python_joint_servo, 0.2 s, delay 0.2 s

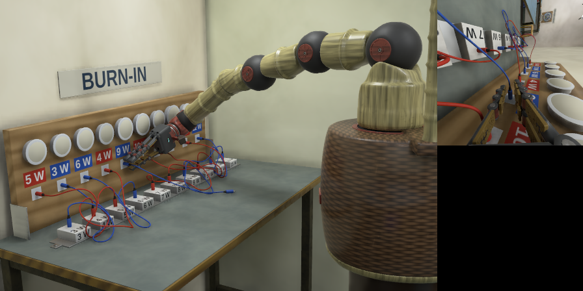R joints 38 92 3 27 69 83 -37, 814 -282 891, 49 79 -37, 13 36 93, 20. Torso joints 330. Base. Camera 238 1284 1309, 17 -96 -22, -98 -17 -3
arm.servo_j([0.659, 1.608, 0.061, 0.472, 1.197, 1.446, -0.653])
arm.gripper.move(0.020)
torso.move(0.330)
base.move(0.000, 0.000, 0.000)

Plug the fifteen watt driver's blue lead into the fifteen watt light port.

arm.servo_j([0.686, 1.316, 0.287, 0.759, 1.345, 1.287, -0.897])
arm.gripper.move(0.026)
